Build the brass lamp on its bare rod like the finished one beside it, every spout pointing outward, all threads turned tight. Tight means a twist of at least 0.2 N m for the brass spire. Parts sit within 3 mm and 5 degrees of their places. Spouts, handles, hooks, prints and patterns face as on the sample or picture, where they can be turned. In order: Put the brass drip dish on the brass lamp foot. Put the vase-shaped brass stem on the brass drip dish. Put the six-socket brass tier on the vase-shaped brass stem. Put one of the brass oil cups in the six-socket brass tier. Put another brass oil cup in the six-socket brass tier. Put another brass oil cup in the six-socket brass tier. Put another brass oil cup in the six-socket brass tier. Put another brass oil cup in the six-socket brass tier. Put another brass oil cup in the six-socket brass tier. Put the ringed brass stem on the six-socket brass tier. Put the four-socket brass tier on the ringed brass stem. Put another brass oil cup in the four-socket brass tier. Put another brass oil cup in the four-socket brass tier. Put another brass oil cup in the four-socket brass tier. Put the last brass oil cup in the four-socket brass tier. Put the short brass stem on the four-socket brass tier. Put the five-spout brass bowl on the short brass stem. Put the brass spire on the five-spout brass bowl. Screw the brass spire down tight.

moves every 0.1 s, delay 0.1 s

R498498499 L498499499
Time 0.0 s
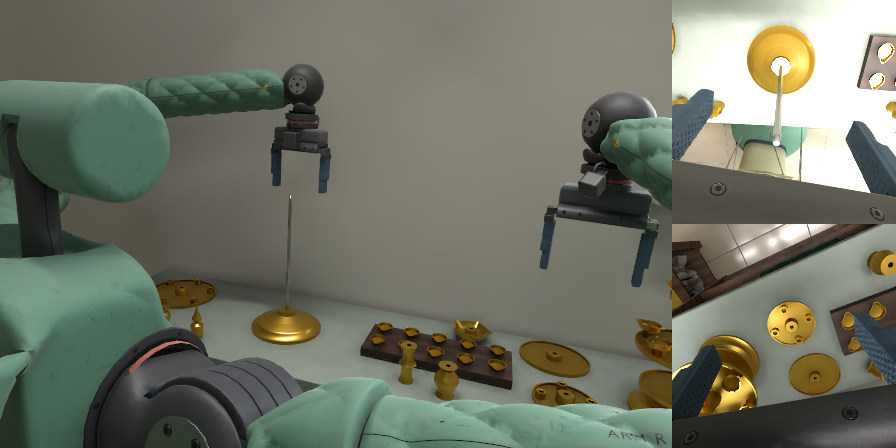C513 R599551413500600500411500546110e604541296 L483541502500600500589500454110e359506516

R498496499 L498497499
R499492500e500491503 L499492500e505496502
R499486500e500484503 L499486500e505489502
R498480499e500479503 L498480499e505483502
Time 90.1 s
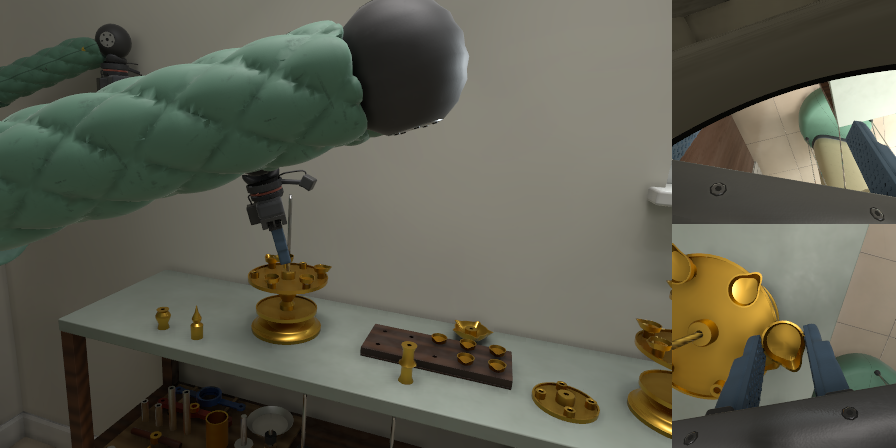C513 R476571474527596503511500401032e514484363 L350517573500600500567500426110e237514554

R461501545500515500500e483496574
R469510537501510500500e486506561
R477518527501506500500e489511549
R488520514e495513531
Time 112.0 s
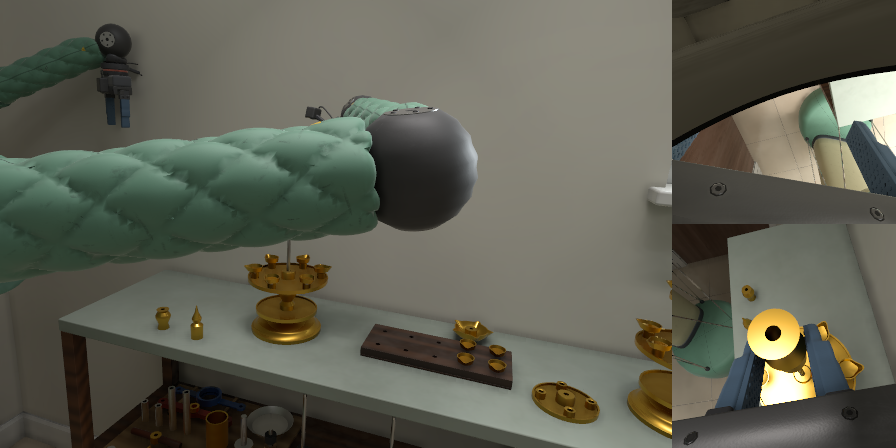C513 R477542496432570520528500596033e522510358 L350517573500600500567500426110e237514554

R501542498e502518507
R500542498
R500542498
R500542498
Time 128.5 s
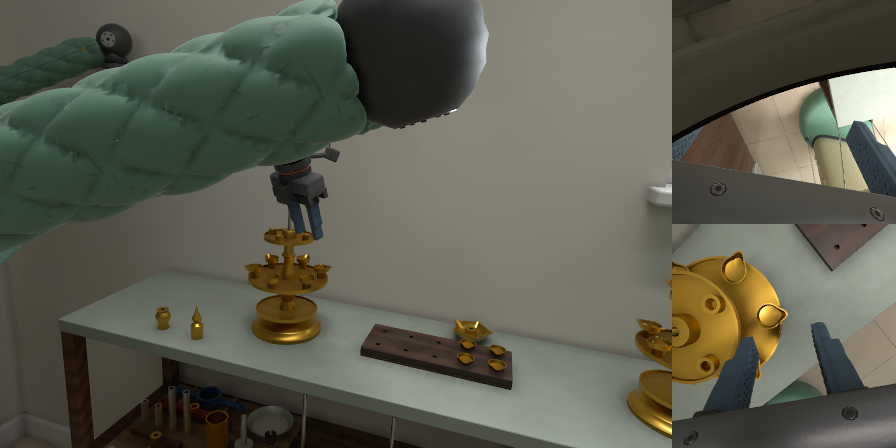C513 R498559472518596520575500434045e516487338 L350516573500600500567500426110e237514554

R562505495489480507500
R564509493489481506500
R562514492490483504500
R561519491491486503500e505515520
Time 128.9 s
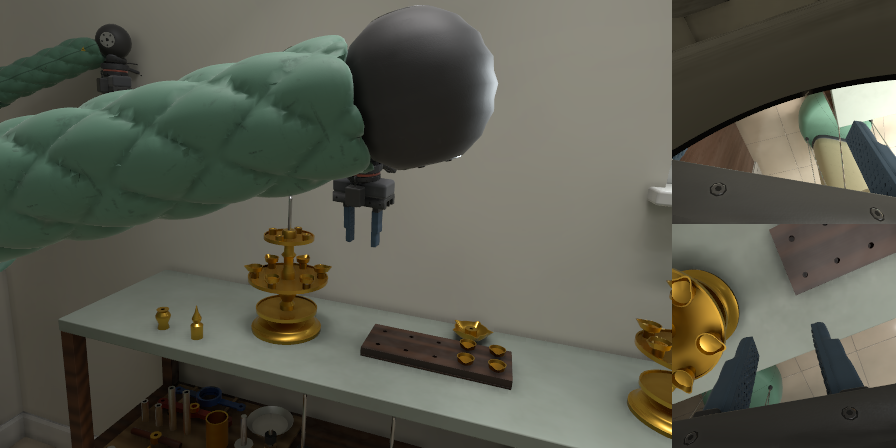C513 R525562470503600507590501457045e518494340 L350517573500600500567500426110e237514554

R557525489494491501500e504514516
R556531488497495500500
R551537487
R548542486
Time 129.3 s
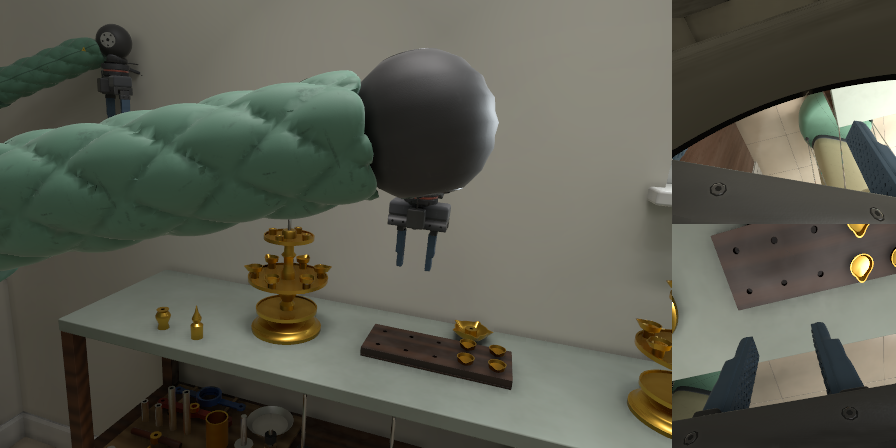C513 R550574466499600500595501468045e520502343 L350517573500600500567500426110e237514554

R545545485
R542546487e505526513
R534548489e504524515
R524545492e503523515
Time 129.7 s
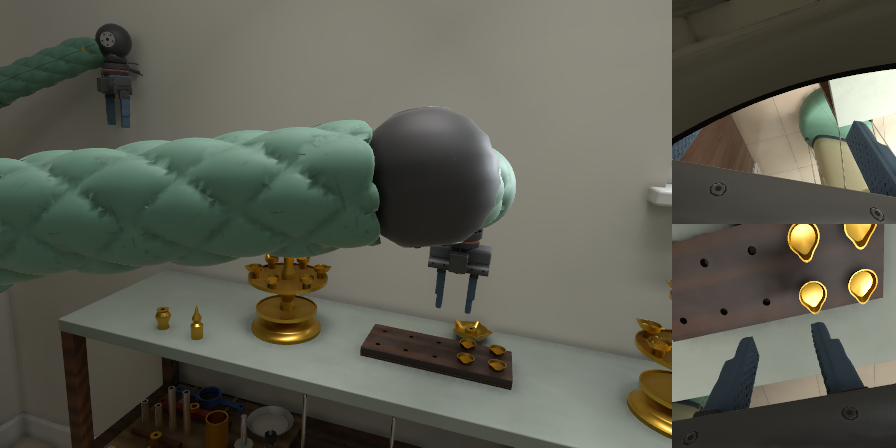C513 R569594460499600500595501468045e522512345 L350516573500600500567500426110e237514554

R512534495
R503522498
R499509499
R499502499
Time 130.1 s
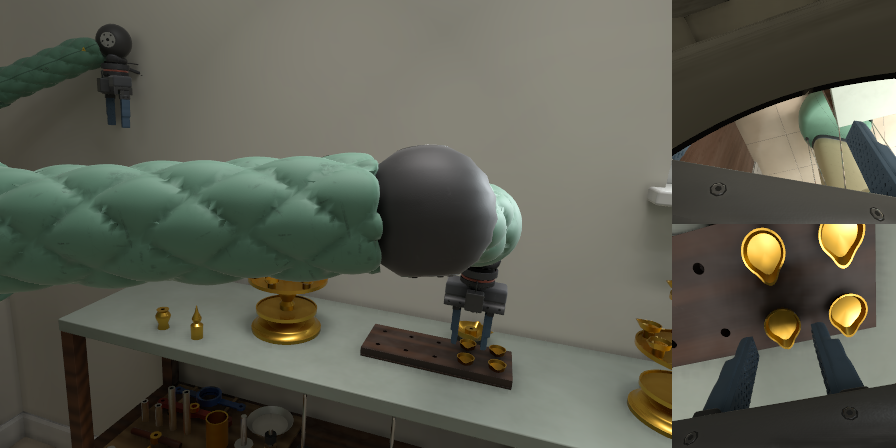C513 R573607458500600500595500468045e523517347 L350517573500600500567500426110e237514554

hold
hold
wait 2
R500505498
R499512498
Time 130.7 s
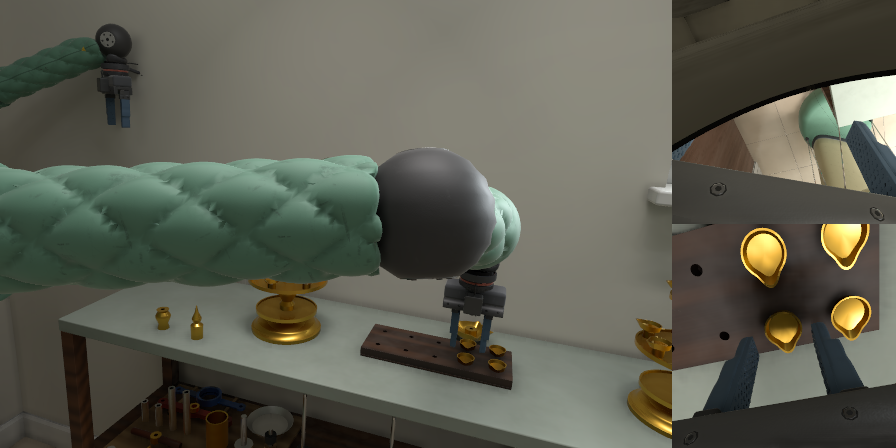C513 R573608459500600500595500468045e523517347 L350517573500600500567500426110e237514554

R499516499
R500514500
R500509499
R499505498
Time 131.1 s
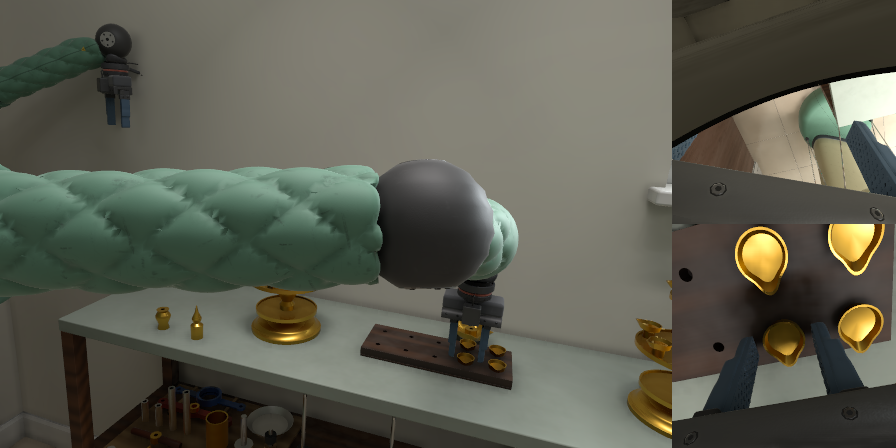C513 R573614459500600500595500468045e523520348 L350517573500600500567500426110e237514554

hold
R500499498
R500499499501500500460
R500499499500500500460
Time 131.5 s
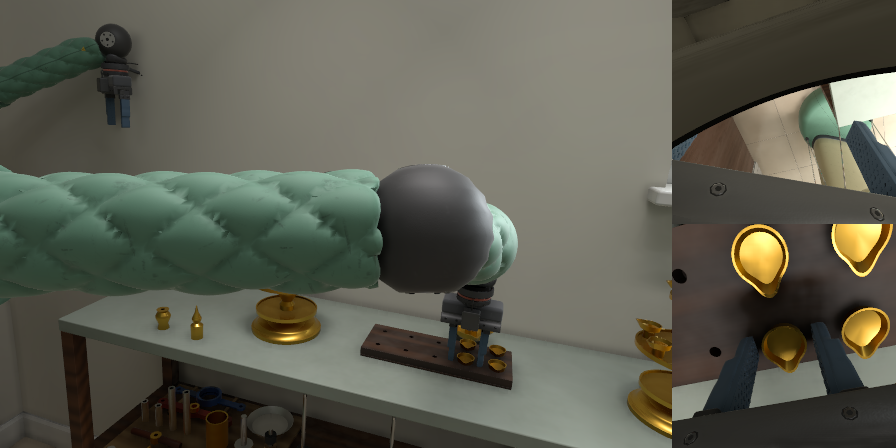C513 R573615458500600500595500468045e523521348 L350516573500600500567500426110e237514554

R500499499500500500460
hold
R500499498500500500490
R500499498500500500490
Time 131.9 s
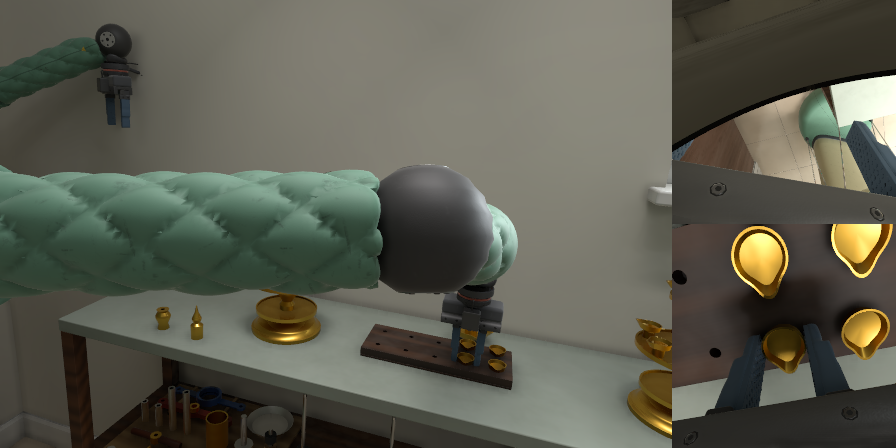C513 R573616458500600500595500468032e523521348 L350517573500600500567500426110e237514554

R500499499500500500490
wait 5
R500496498
R500493498
R500487498
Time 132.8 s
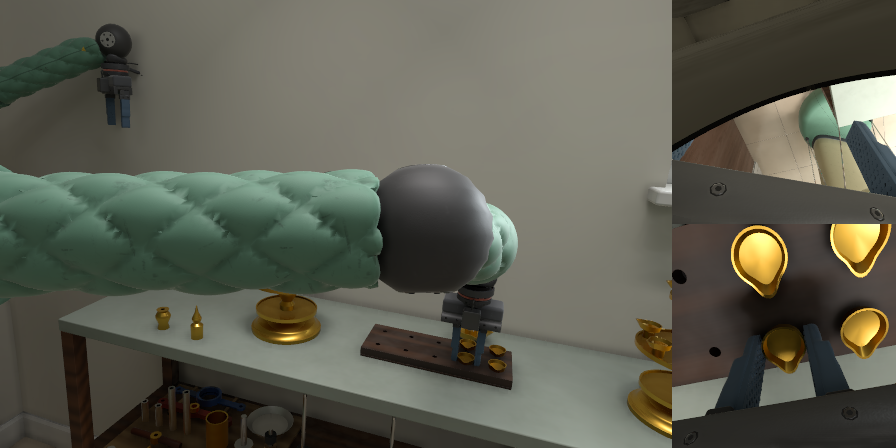C513 R573614458500600500595500468032e523520348 L350517573500600500567500426110e237514554

R498481499
R493470501500498500500e499489505
R485462504500495500500e498484503
R472458509500488500500e498483504
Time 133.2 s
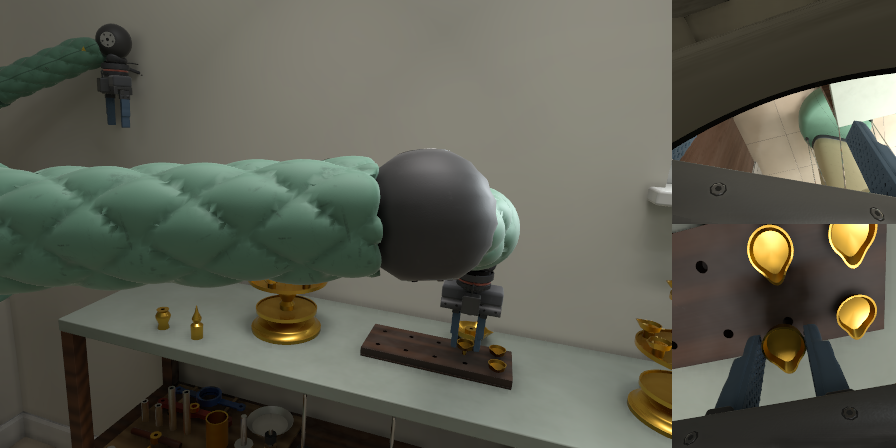C513 R570603459500600500596500472032e522514346 L350516573500600500567500426110e237514554

R459462513500481500500e498485505
R452464517500476500500e498487508
R449465517500473501500e498487511
R450467517500472501500e498488514
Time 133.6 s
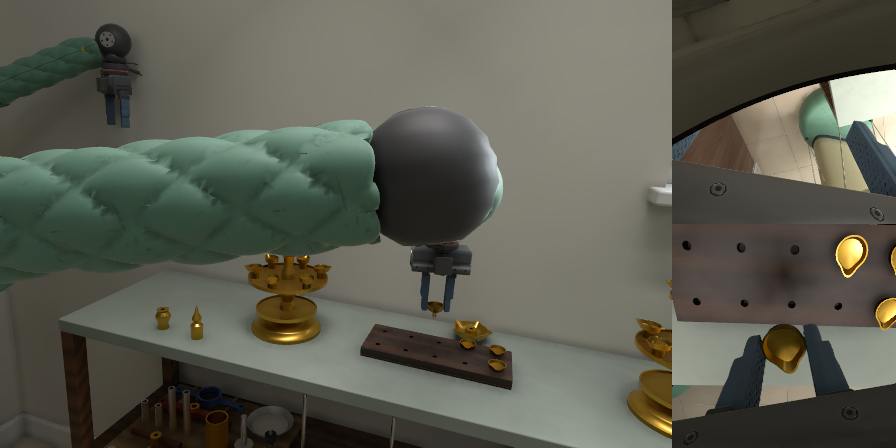C513 R551588467501600500600499504032e521507345 L350517573500600500567500426110e237514554

R449466517500471501500e497486514
R449467517500471500500
R449466517500471500500
R451467517500472501500
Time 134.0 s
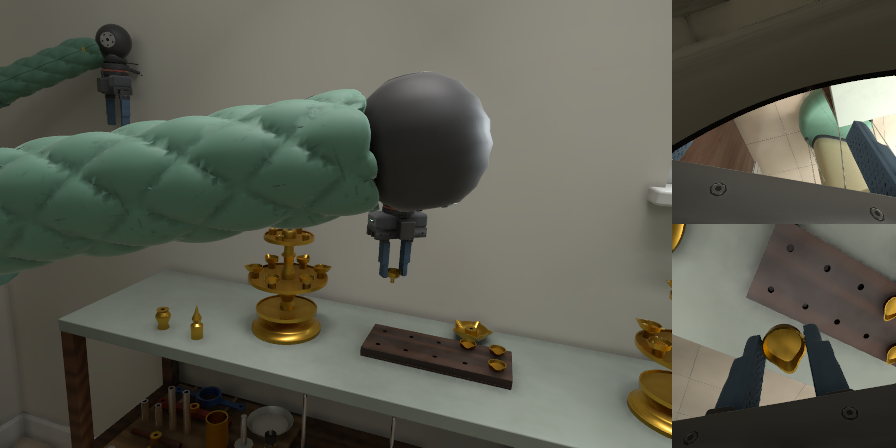C513 R530574475501600500589499545032e520500349 L350517573500600500567500426110e237514554

R450466517500471501500e496487522
R450467516500471500500e495485524
R449466517500471500500e494485526
R450467516500474500500e494488528
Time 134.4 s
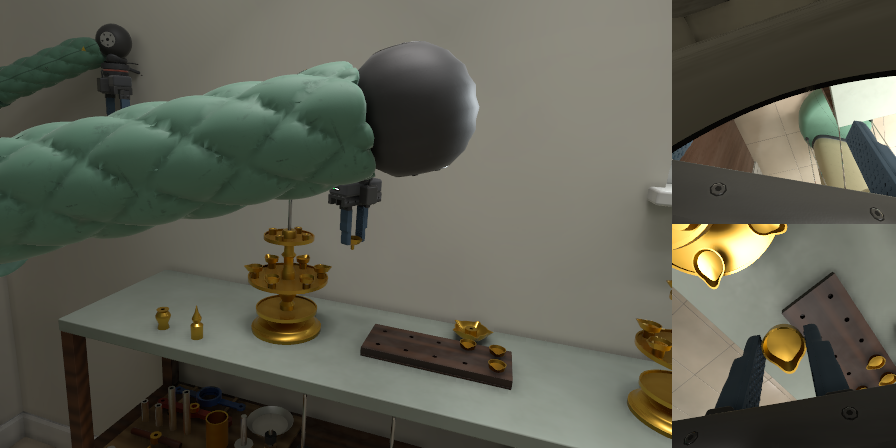C513 R509560483501600500562499579032e518493357 L350517573500600500567500426110e237514554

R451471516500477501500e493488530
R458483514500484501500
R467498511500490500500
R481509505500495500500
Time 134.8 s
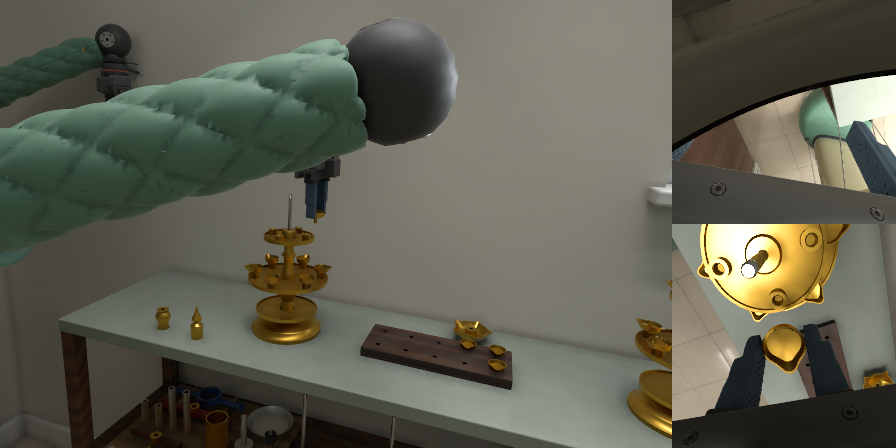C513 R490553490501600500539500592032e516489366 L350517573500600500567500426110e237514554

R494512500
R500508498
hold
hold
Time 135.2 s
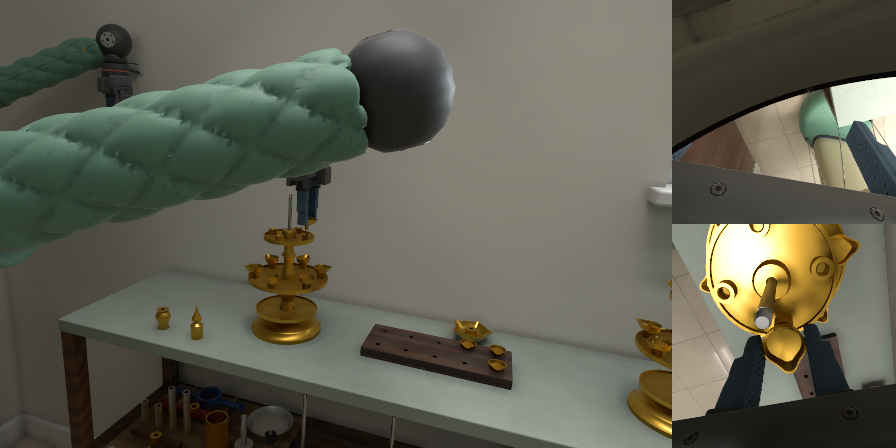C513 R489557491500600500538500592032e516491367 L351516573500600500567500426110e237514554

hold
R500499499
R501502498
R501504498
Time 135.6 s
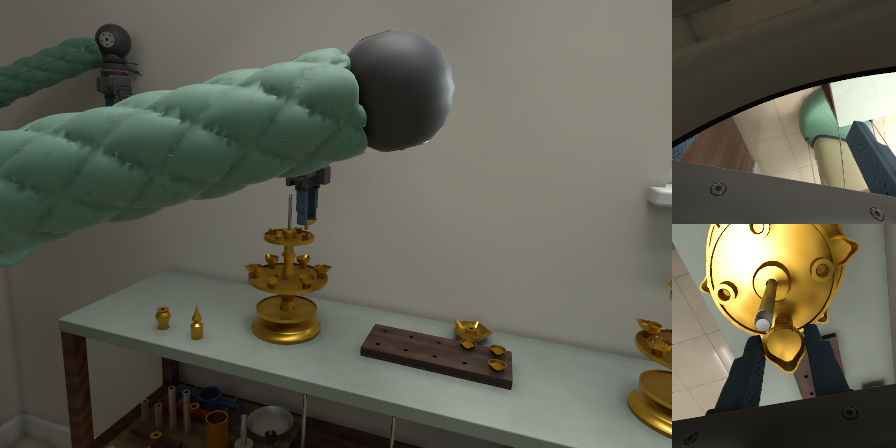C513 R489557491500600500538500592032e516491367 L350517573500600500567500426110e237514554

R500505498
R499504498
R499504499
R500504499
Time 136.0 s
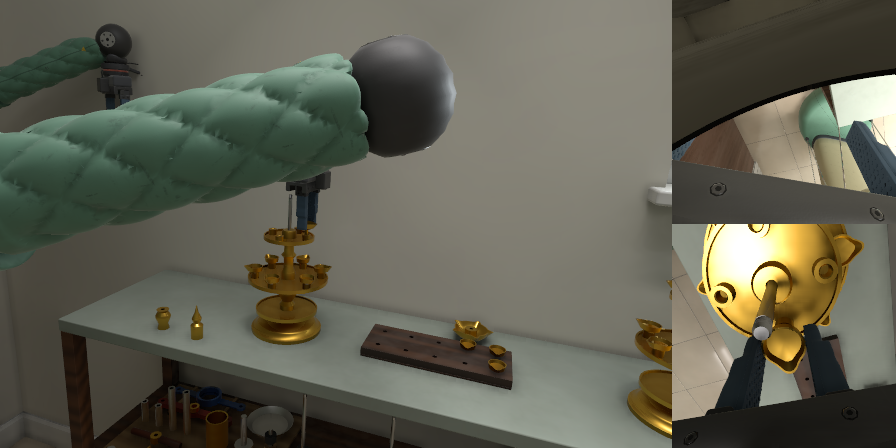C513 R489560491500600500538500592032e517492367 L350517573500600500567500426110e237514554

R500504499
R500504498
R500504498
hold
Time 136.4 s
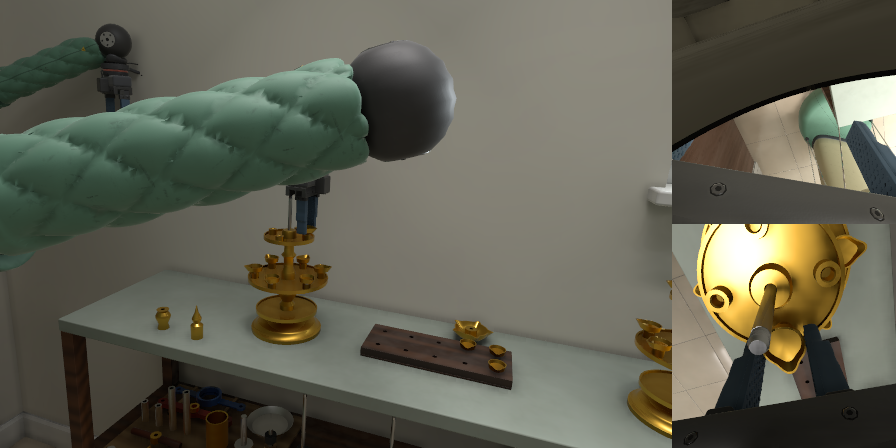C513 R489562491500600500538500592032e517493367 L350517573500600500567500426110e237514554

hold
R500499499
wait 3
R500499498500500500510
R500499498500500500509
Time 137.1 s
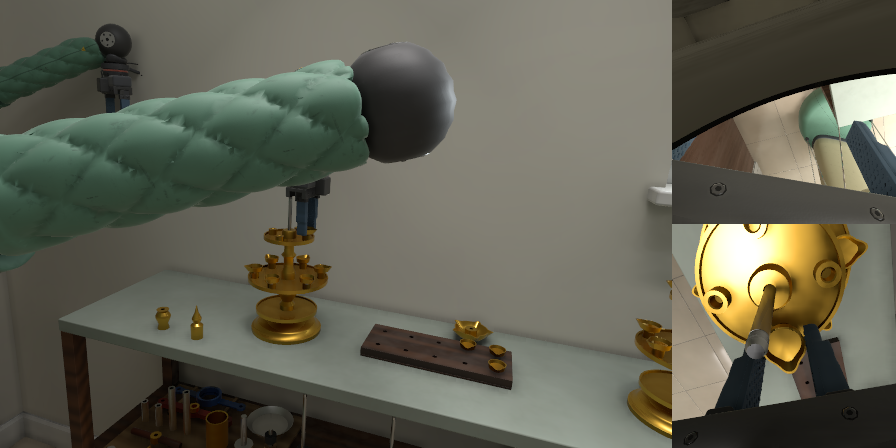C513 R489563491500600500538500592032e517494368 L350517573500600500567500426110e237514554

hold
hold
R500492499
R500479499e497492504
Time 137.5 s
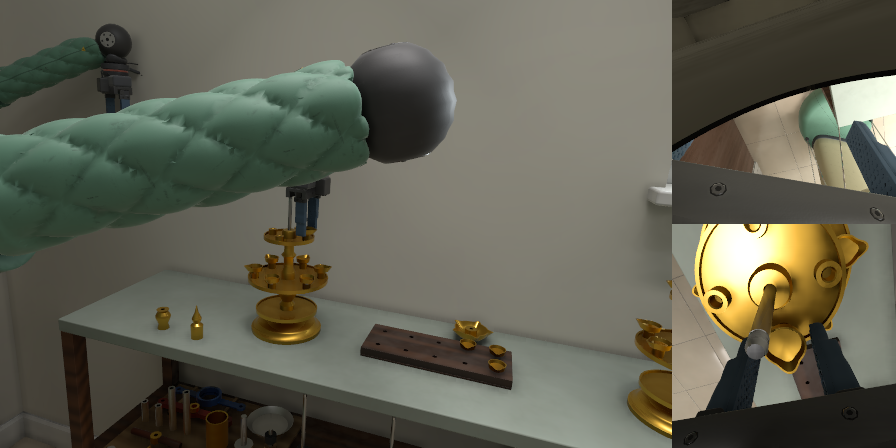C513 R489562491500600500538500592041e517493368 L350517573500600500567500426110e237514554

R510475496501497500503e498493499
R529483492500493499500e501500494
R547501489499488497500e504509491
R556517488499482496500e506517492
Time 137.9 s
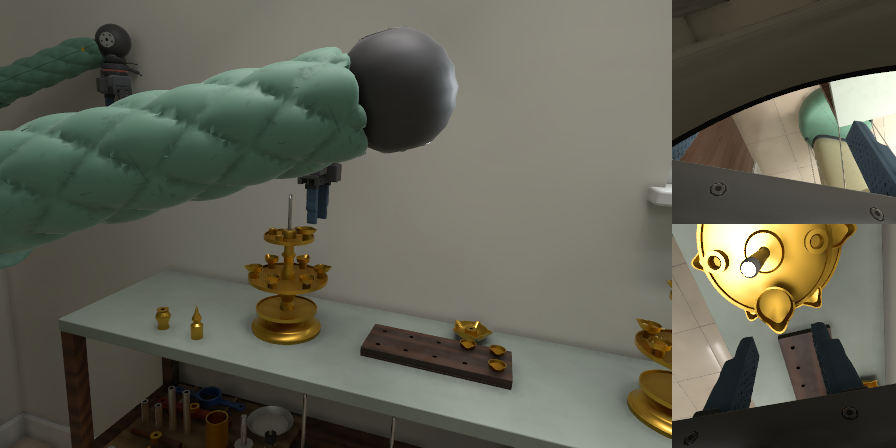C513 R500556489502600500529500596044e517492363 L350516573500600500567500426110e237514554

R559528488499477495500e507522492
R559530488500475494500e507522492
R558529489501475493500e506521491
R557528488501475493500e506522491
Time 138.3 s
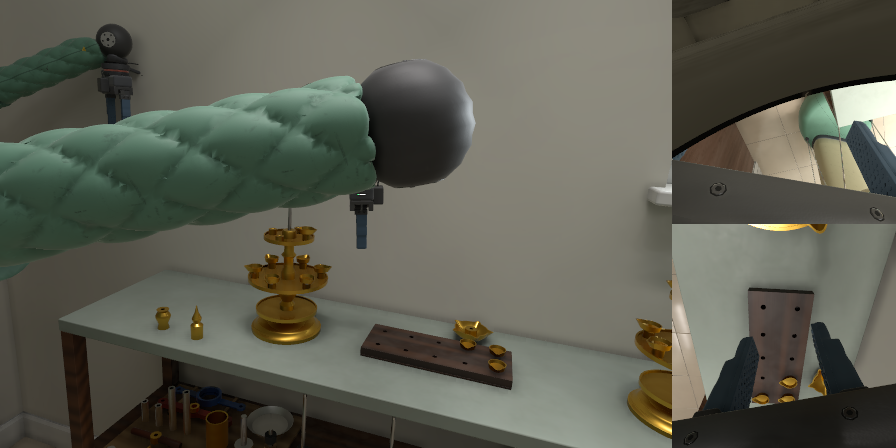C513 R525569484510600501494499600044e520500356 L350517573500600500567500426110e237514554

R556529489501475493500e505522492
R559530489502475494500e505523492
R558530490502475494500e504523492
R558530489503474494500e504523492
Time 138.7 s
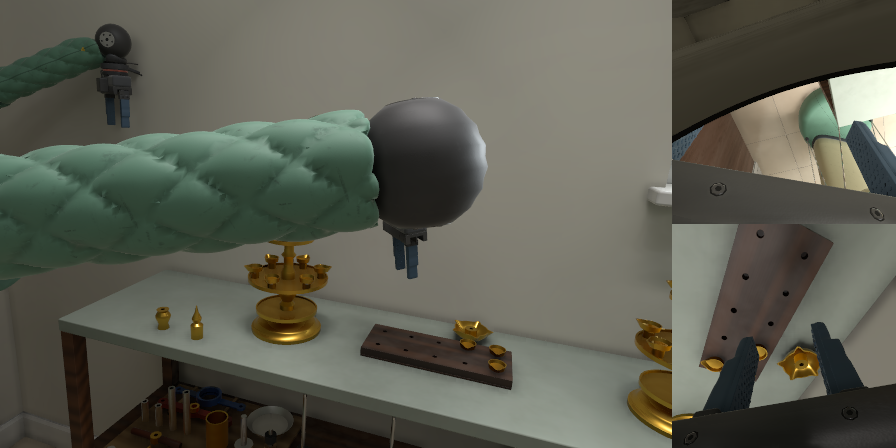C513 R549582479516598508458500591044e522509350 L350516573500600500567500426110e237514554

R556530490504475494500
R556530490504477495500
R548533491503481496500
R536537494503487497500
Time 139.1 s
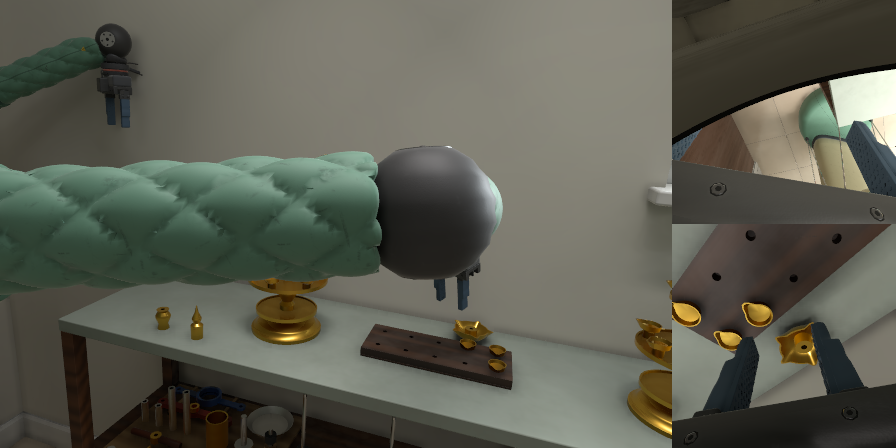C513 R572596475518597518431500572044e523519346 L350516573500600500567500426110e237514554

R522536496502493498500
R509526498
R501514500
hold
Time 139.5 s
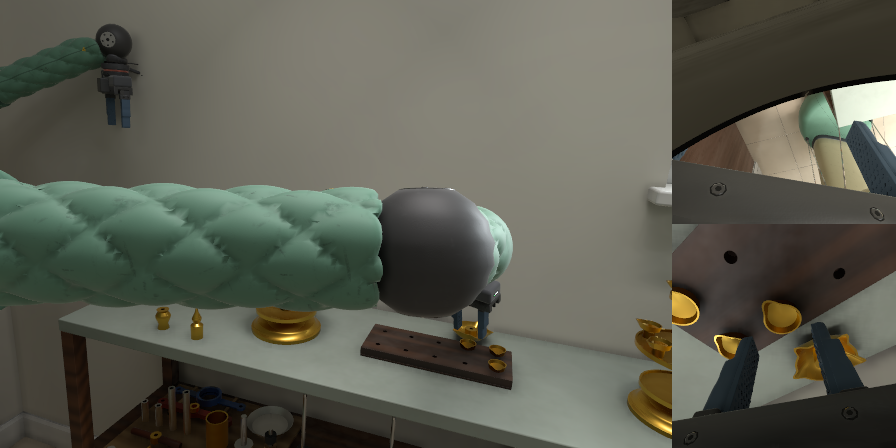C513 R578608474519596520426500568044e523525347 L350517573500600500567500426110e237514554

R499500499
hold
hold
hold
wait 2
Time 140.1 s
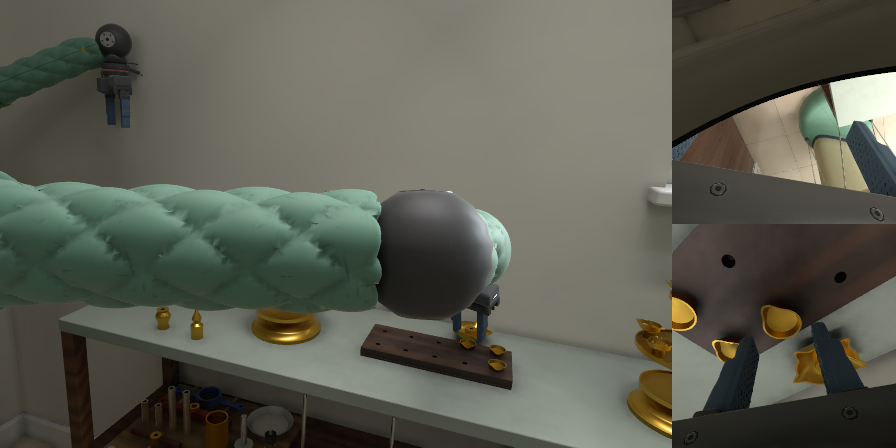C513 R578608474519596520427500568044e523525347 L350517573500600500567500426110e237514554

hold
R500504499
R500510499
R500514499e500506512
R500512499e500506511
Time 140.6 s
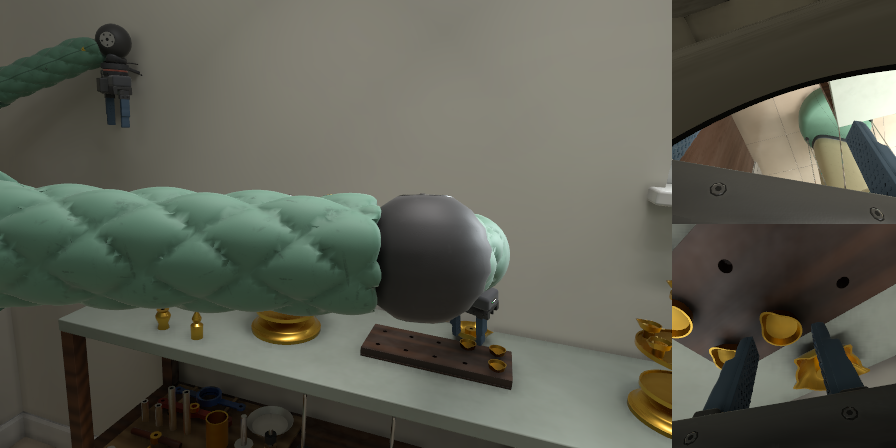C513 R578612474519596520427500568044e523527348 L350517573500600500567500426110e237514554

R500508499
R500504499
hold
hold
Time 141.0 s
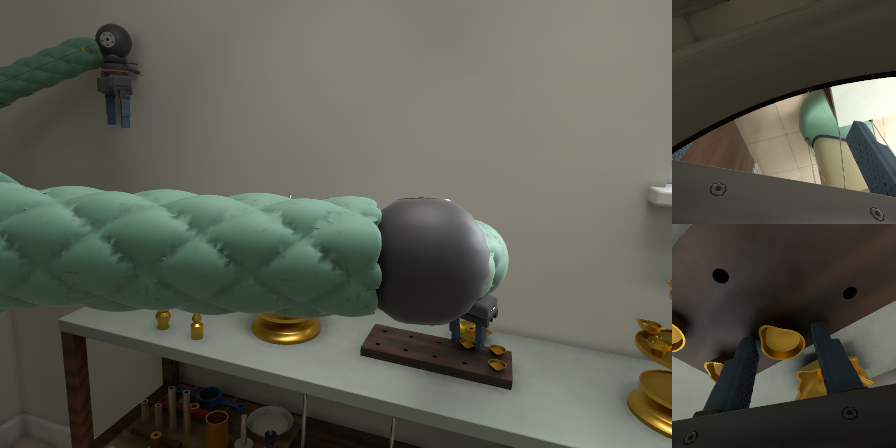C513 R578615474519596520427500568044e523528348 L350516573500600500567500426110e237514554

R499499499500500500460
R499499499500500500460
R500499499500500500460
R500499498500500500466
hold
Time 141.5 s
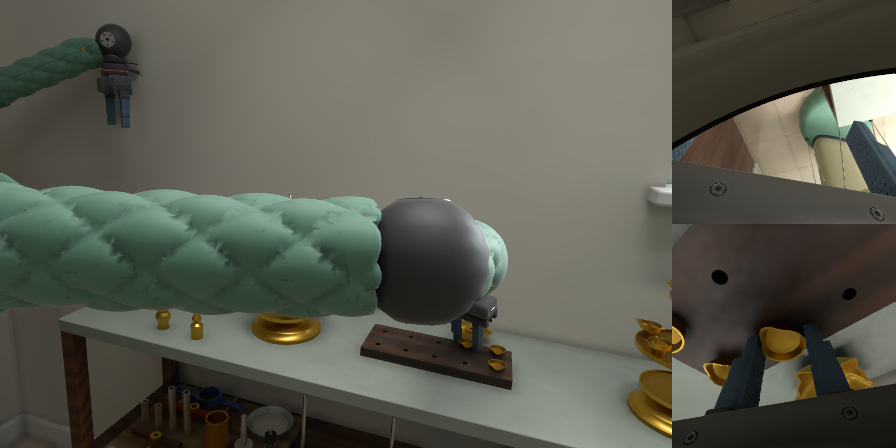C513 R578615474519596520426500568033e523528348 L350517573500600500567500426110e237514554

hold
R500499499
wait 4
R500496498
R500492498
R500485498
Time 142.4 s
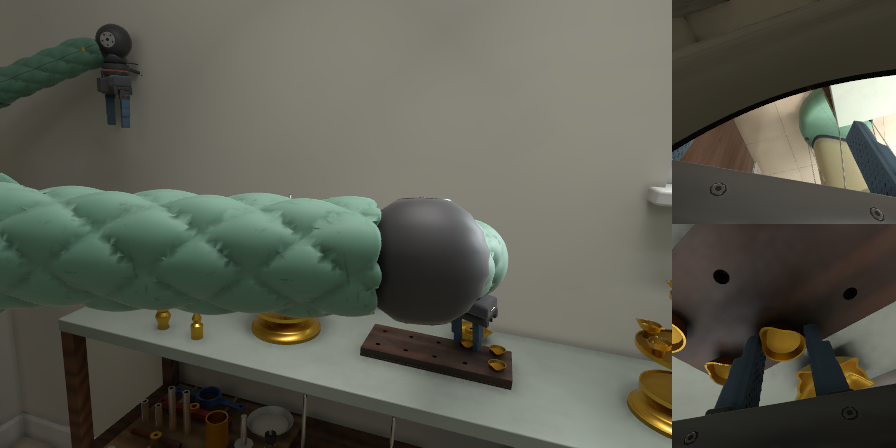C513 R578614474519596520427500568033e523527348 L350517573500600500567500426110e237514554

R498479499
R489470498
R477465497
R460468495
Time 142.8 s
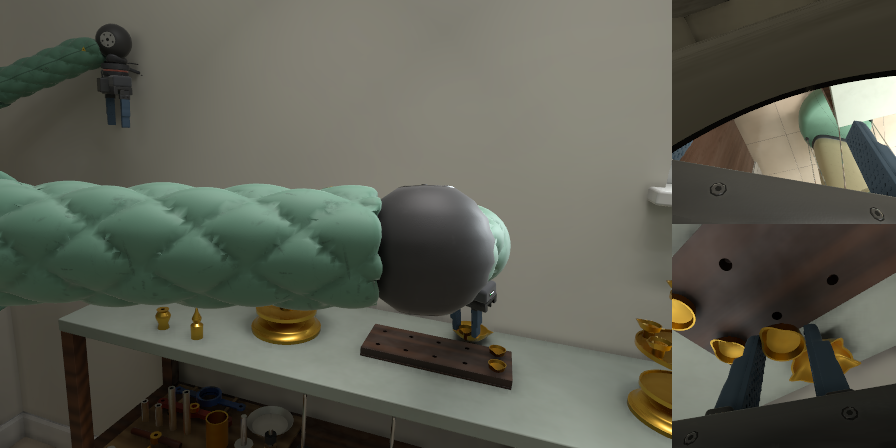C513 R573602474519596520426500568033e523522344 L350517573500600500567500426110e237514554

R446476493500501501500e499487489
R439479490e498485486
R440478487500501501500
R440478484500501501500
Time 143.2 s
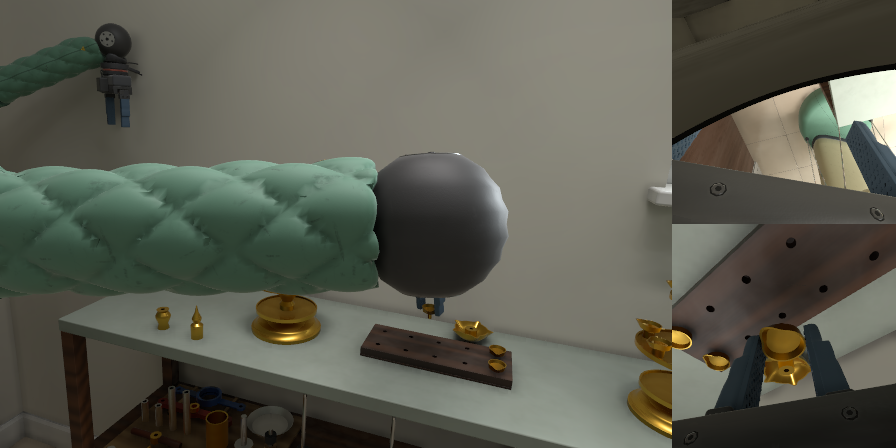C513 R549593471519596520427500569033e522516336 L350517573500600500567500426110e237514554

R442476482
R443475480500501500500e497489487
R444475480e497489489
R444472485500501501500e497486496
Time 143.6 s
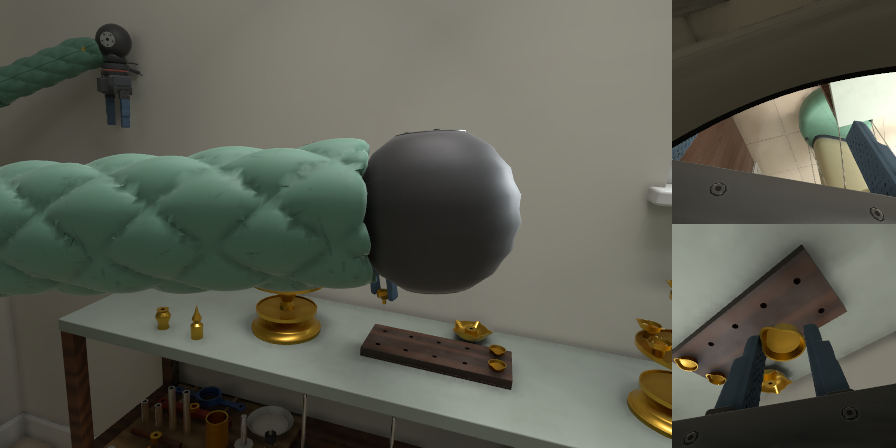C513 R525583464520596520428500570033e520511327 L350516573500600500567500426110e237514554

R444469491
R446466501499501501500
R448465510499502501500
R451463521
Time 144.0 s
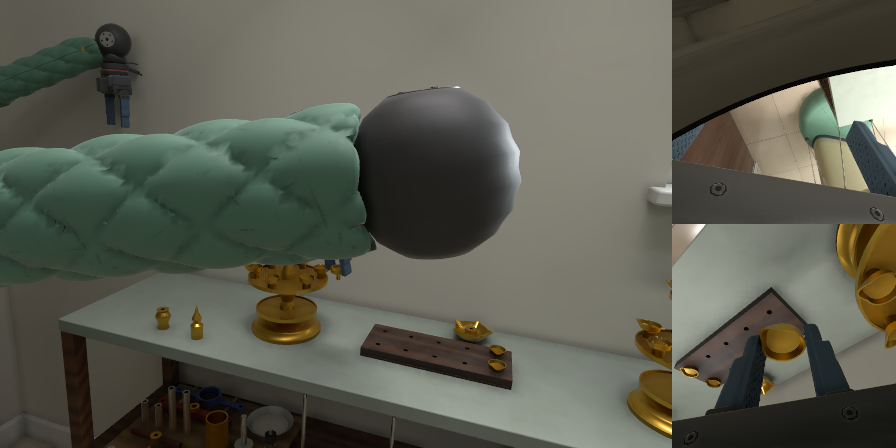C513 R502569464520596520430500571033e519503331 L350516573500600500567500426110e237514554

R454463527500501500500e497473546
R456463531e495472550
R458465533e493475552
R463478531e494484549
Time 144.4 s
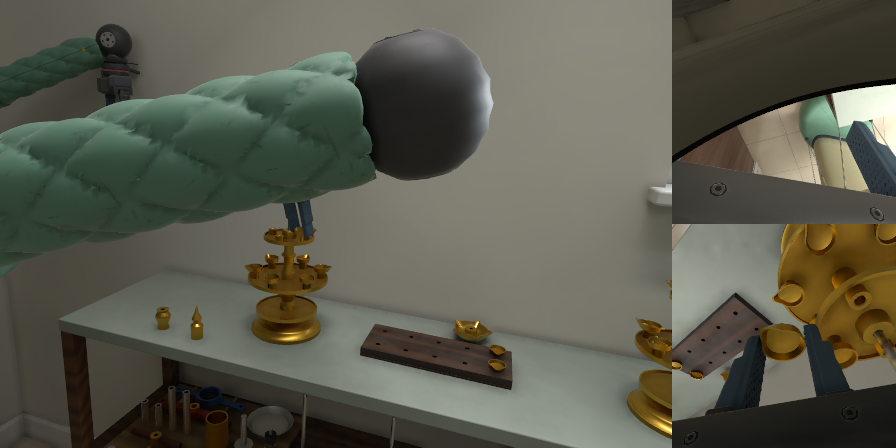C513 R483554478520596519430500572033e518491350 L350517573500600500567500426110e237514554

R471493524501501501500e495492540
R483505513
R495511503
R500509498
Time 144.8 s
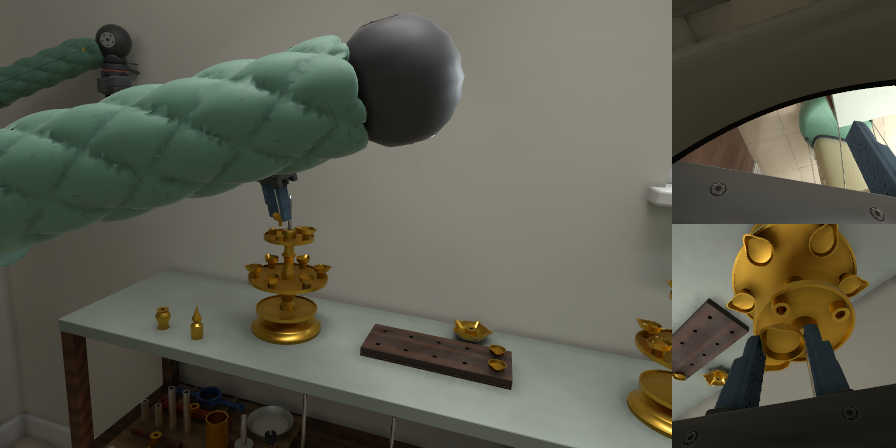C513 R475555485520596519431499573033e517490359 L350517573500600500567500426110e237513554

hold
hold
hold
hold
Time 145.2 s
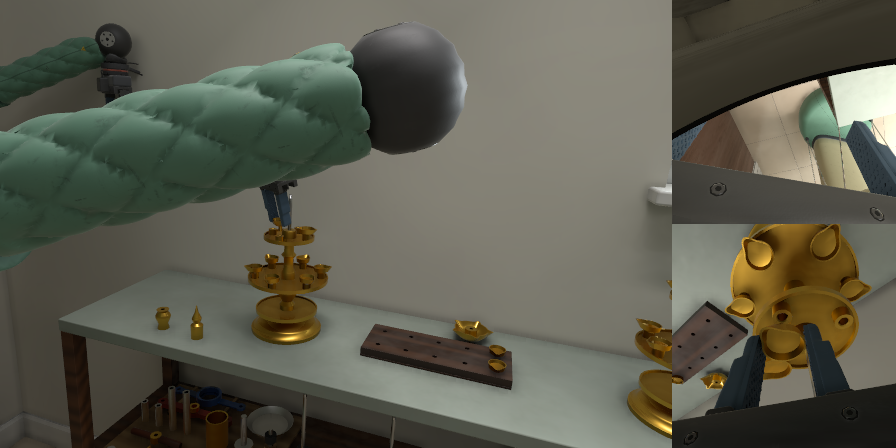C513 R475556485520596520431499572033e517490360 L350516573500600500567500426110e237514554

R500501499501500501500
R500503499502501502500
R500505499502501502500
R500505498
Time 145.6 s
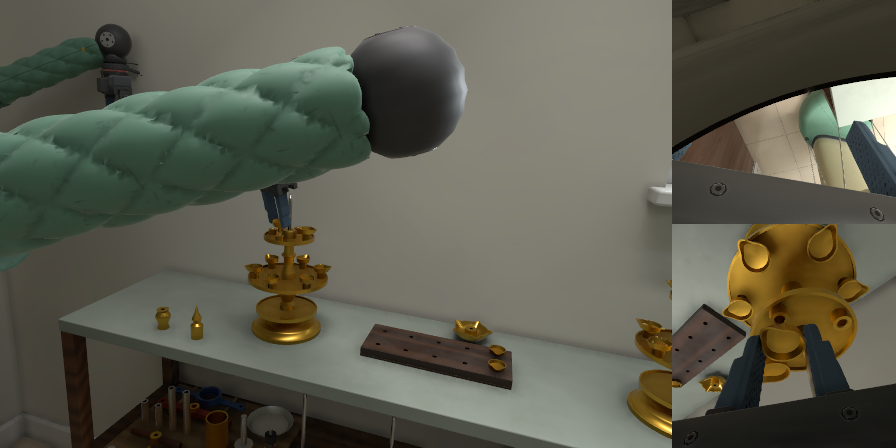C513 R475558486518596521432497573033e517492359 L350516573500600500567500426110e237513554

R499505498
R499504499
R500504499
R501505499
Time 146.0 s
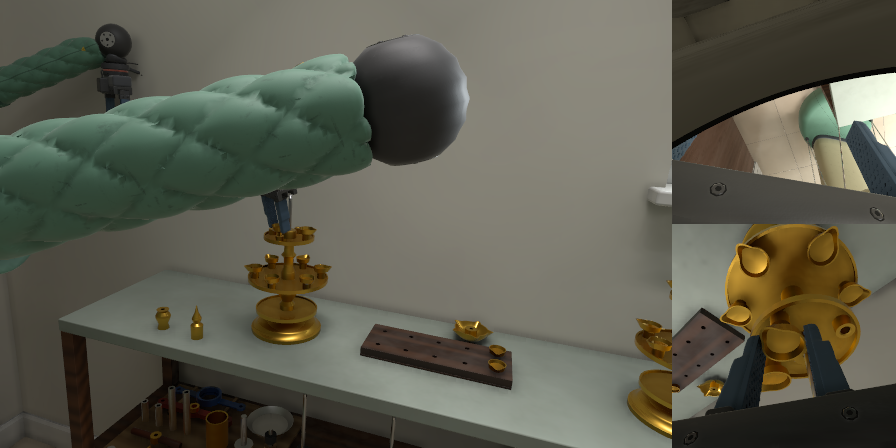C513 R475560486518596521432496573033e518493359 L350517573500600500567500426110e237514554

R500504498
R500502498
hold
hold
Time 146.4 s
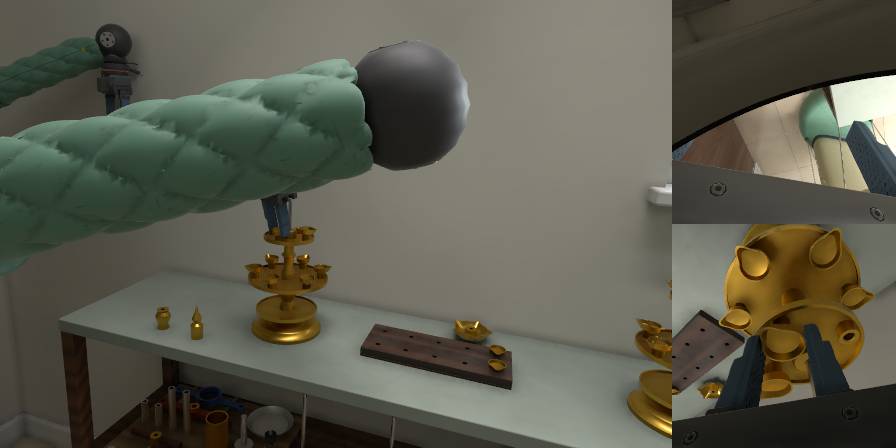C513 R475562485518596521432496573033e518494359 L350517573500600500567500426110e237514554

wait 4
R500499498
hold
hold
R500499498500500500510
R500498498500500500509
hold
hold
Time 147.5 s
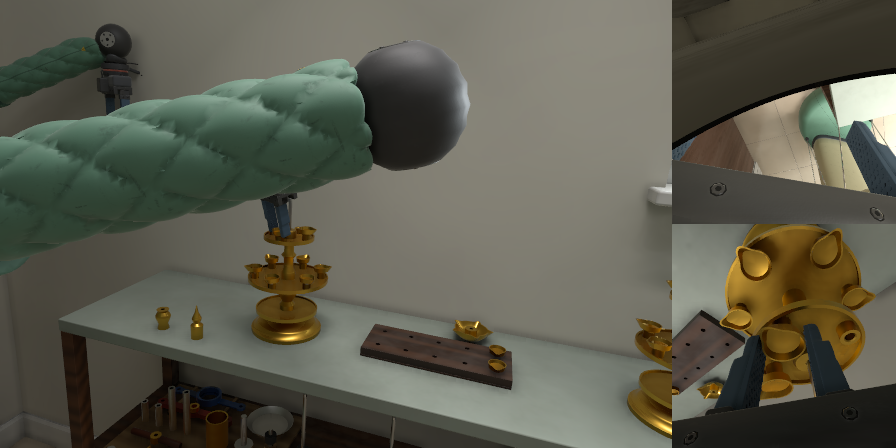C513 R475562485518596521432496573042e518494359 L350517573500600500567500426110e237514554

hold
R500489499
R501477498500500500503
R510475487e499493486
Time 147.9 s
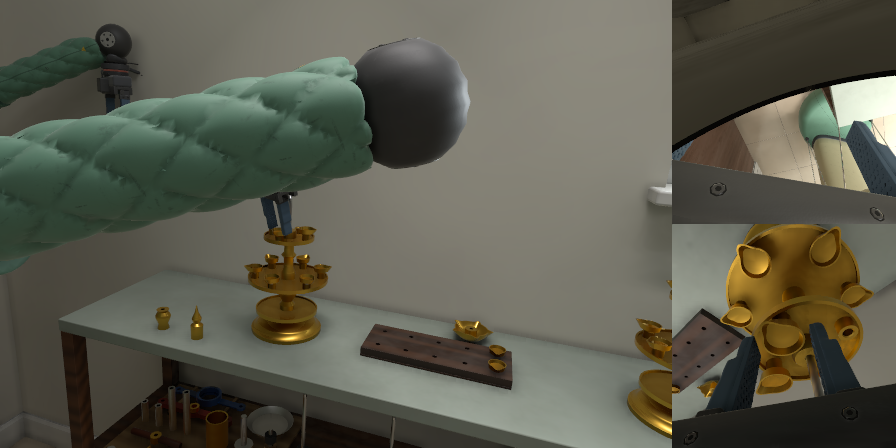C513 R476557485518596521432497573042e518493358 L350517573500600500567500426110e237514554

R523482473e501498469
R534495461e504510455
R539508456500499500500e505519451
R542519455e504525450
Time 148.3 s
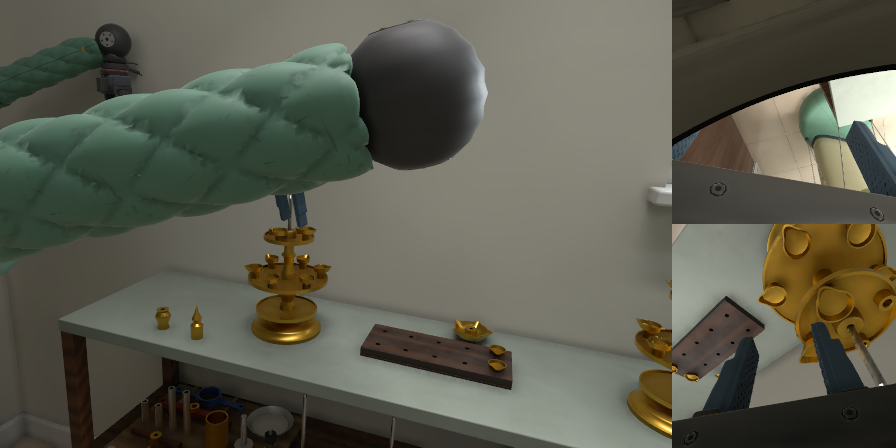C513 R488555471518596521431496573045e518495339 L350516573500600500567500426110e237514554

R543521458e501523452
R544521461499499499500e499522456
R545520465e498523460
R548522469500499499500e497522465
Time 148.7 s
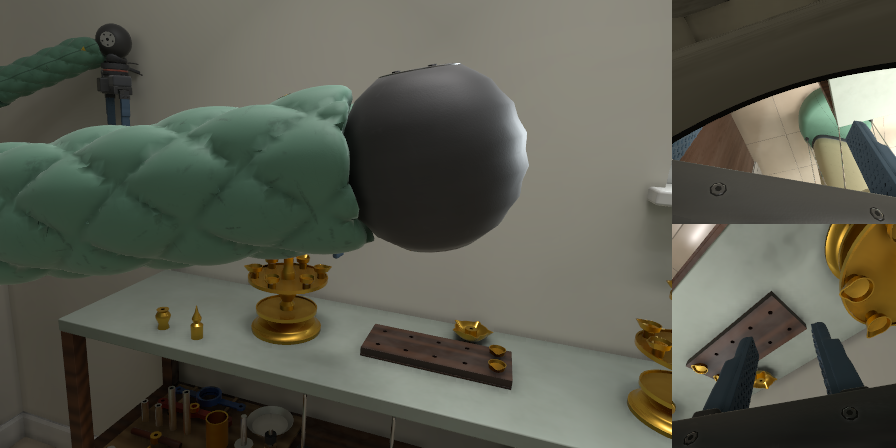C513 R507564454518596521430497572045e517505318 L350516573500600500567500426110e237514554

R552523473500499499500e496518472
R555523478499499500500
R557524483499499500500
R556522491500499499500
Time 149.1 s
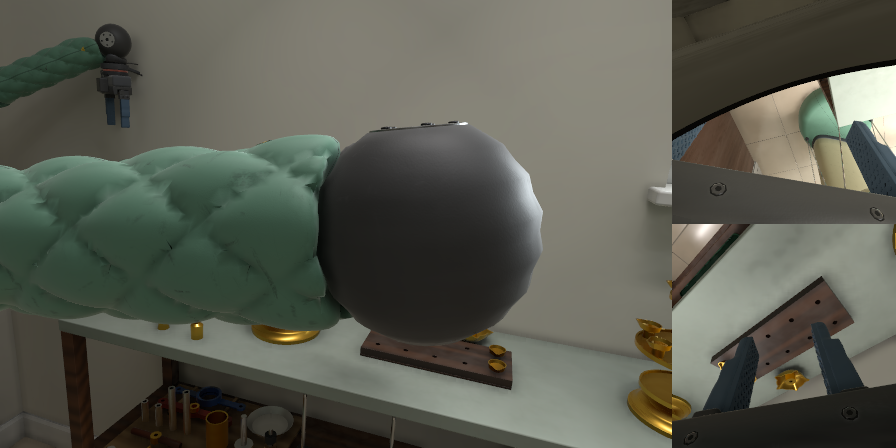C513 R530575445517596521429498570045e515513307 L350516573500600500567500426110e237514554

R557522496500499499500e504509508
R557522501500499499500e505506514
R556521506500499499500
R556521511500499499500
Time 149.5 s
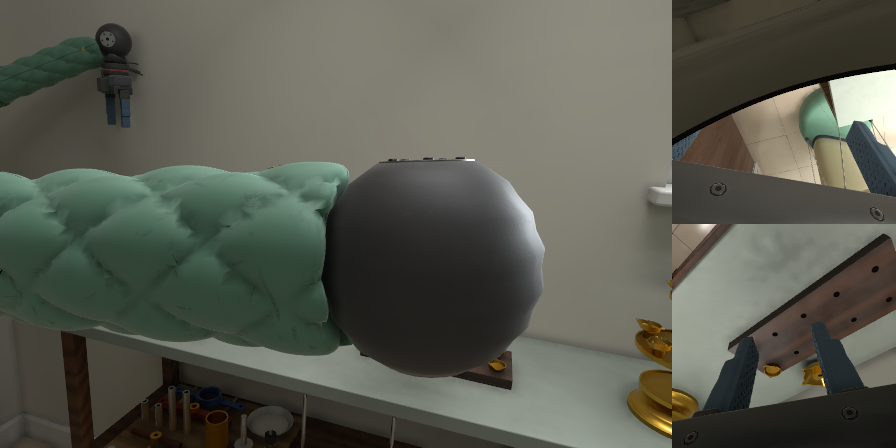C513 R554585444517596521428498569045e517516310 L350517573500600500567500426110e237514554

R556518516500499499500
R555520517500499499500e510507541
R553522518
R544527516
